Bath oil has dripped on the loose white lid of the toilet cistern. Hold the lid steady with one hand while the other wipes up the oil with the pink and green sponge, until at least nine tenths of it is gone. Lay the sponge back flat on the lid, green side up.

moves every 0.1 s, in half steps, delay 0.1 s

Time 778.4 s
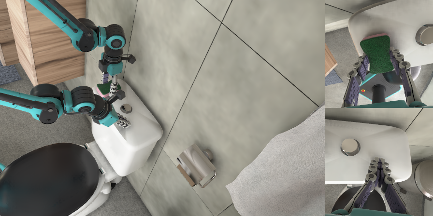C549 R516710401558576530546500411000e390618350 L495709441500600500559500419048e414588422

L541498462
L535476471
L531450469
L531440455
L536448446
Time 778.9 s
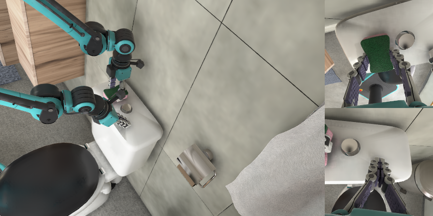C549 R516710401557576530546500411000e390617350 L503704433500600500559500419048e416590418

L530468454
hold
L504496491
hold
hold
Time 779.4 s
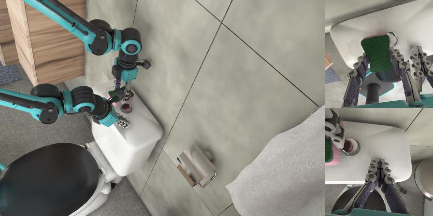C549 R516710401558576530546500411000e390617350 L507699427500600500559500419048e416588414

hold
R488492476 L512498481
R476476450 L524494461
R457464416 L540492437
R442460397 L548494423
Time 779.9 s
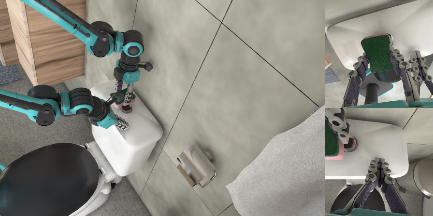C549 R514708396557576530546500411000e390614349 L510698423500600500559500419048e416589413

R430460391 L558502411
R421454393500500500540 L564510404
R415438406500500500540 L562518408
R412426420500500500540 L555528418
R421430429499500502540 L541538436
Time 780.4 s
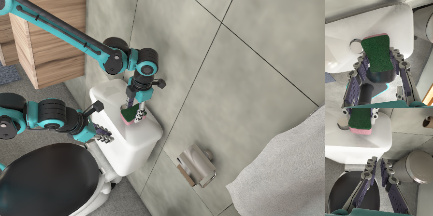C549 R499697375558576530546500411023e383593339 L522700405499600500559501419048e423599405

R434444436499500502540 L530544453
R456466453499500502540 L517542471
R477484475500500500540 L509536487
R490494493500500500529 L503522495
L499512497500500500539
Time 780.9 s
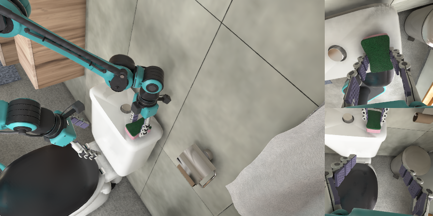C549 R488688365557576530546500411106e374578333 L528708397500600500559500419048e428611401

hold
hold
hold
hold
hold
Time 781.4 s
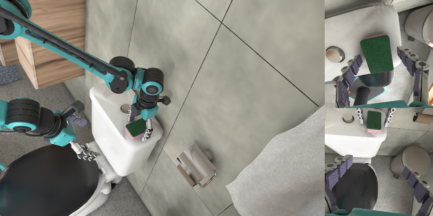C549 R488688365557577530546500411115e373578332 L528709397499600500559501419087e428612400

hold
hold
L498496499
L498474499
L496446498
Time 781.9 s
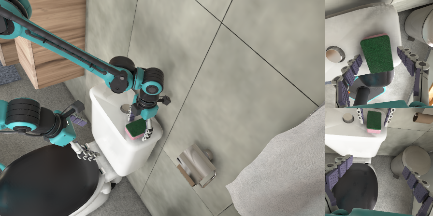C549 R488688365557577530546500411115e373578333 L528708397499600500559501419087e428612400

L491416491
L483400480
L471398463
L460406451
L456424444
